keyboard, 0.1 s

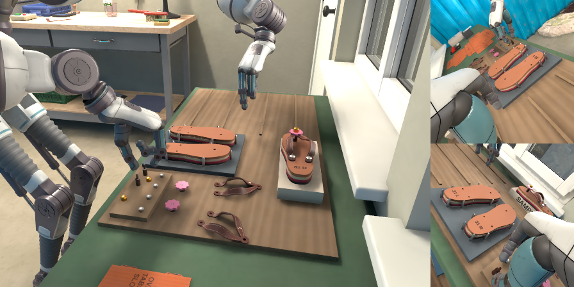R -164 403 674, -1 100 0, 96 1 27, 12, tips 22 35 153, 23 81 155, 8 55 93. L 103 362 979, 1 100 -1, 35 1 93, 47, tips 21 -12 154, 21 -104 155, 9 -54 93. Base. Camera 464, 0 47 88, 100 0 0

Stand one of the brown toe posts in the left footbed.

R> f2
